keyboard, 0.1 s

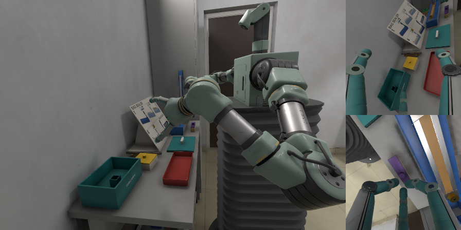R 123 317 1244, 0 100 0, -34 0 94, 13, tips 0 -19 144, 10 6 143, -10 6 143. L -36 162 606, -45 43 78, 88 10 46, 142, tips 0 82 147, 71 -41 147, -71 -41 147. Base. Camera 1279, -1 24 97, 100 6 0

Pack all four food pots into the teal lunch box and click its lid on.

R> f1 z17
